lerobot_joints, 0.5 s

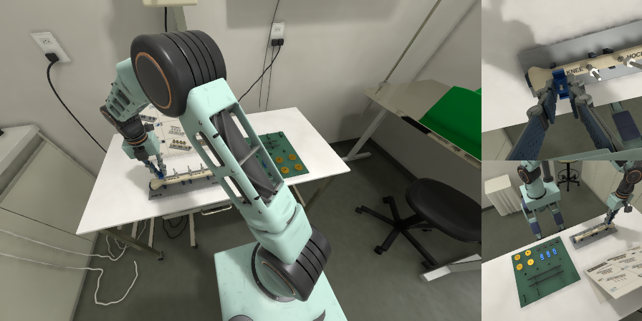R joints -32 37 10 87 -8 56 44, 463 340 882, 0 -1 -100, 0 -100 1, 17. Torso joints 289. Base. Camera -5 115 1421, 62 -16 -76, -26 -97 0
{"j1.pos": -31.6, "j2.pos": 37.2, "j3.pos": 9.8, "j4.pos": 87.5, "j5.pos": -7.8, "j6.pos": 56.2, "j7.pos": 43.9, "grip.pos": 13, "t1.pos": 289.0, "forward.pos": 0.0, "left.pos": 0.0, "turn_left.pos": 0.0}

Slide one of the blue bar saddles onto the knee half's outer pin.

{"j1.pos": -31.7, "j2.pos": 38.0, "j3.pos": 9.7, "j4.pos": 87.9, "j5.pos": -8.0, "j6.pos": 55.0, "j7.pos": 44.0, "grip.pos": 0, "t1.pos": 288.9, "forward.pos": 0.0, "left.pos": 0.0, "turn_left.pos": 0.0}
